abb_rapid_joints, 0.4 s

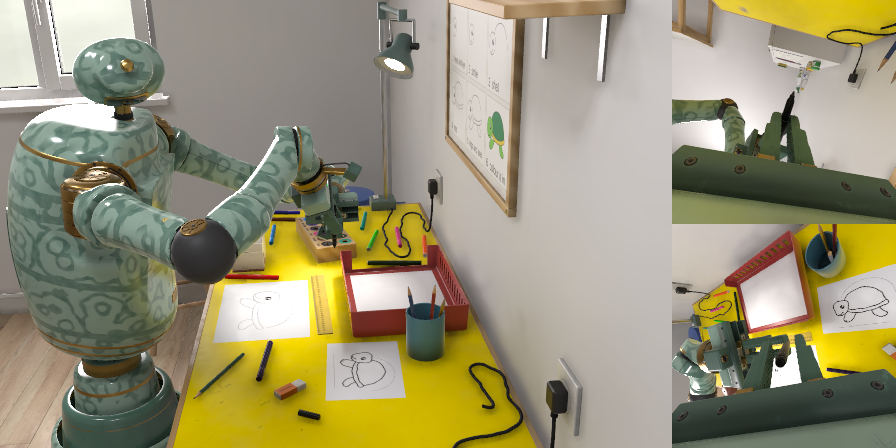R joints 97 52 -70 120 112 -85 98, 507 -130 294, 34 47 -82, 0 -87 -50, 27. L joints 67 23 -60 96 120 -45 143, 505 -100 260, 0 -99 -17, 100 0 0, 9. Torso joints 251. Base. Camera 459 -1440 769, 4 94 -35, 100 -5 -4
T_ROB_R: MoveAbsJ [97.3,52.3,-69.9,119.8,112.3,-84.8,98.0], vmax, fine, tool0;
T_ROB_R: g_MoveTo 27.4;
T_ROB_L: MoveAbsJ [66.8,22.5,-60.0,96.4,120.4,-45.4,143.4], vmax, fine, tool0;
T_ROB_L: g_MoveTo 9.1;
Set_torso [250.6];
Set_base [0.0,0.0,0.0];

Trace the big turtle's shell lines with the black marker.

T_ROB_R: MoveAbsJ [97.0,52.2,-70.0,119.8,111.7,-84.5,98.1], vmax, fine, tool0;
T_ROB_L: g_MoveTo 0.2;
Set_base [-0.1,0.1,0.0];
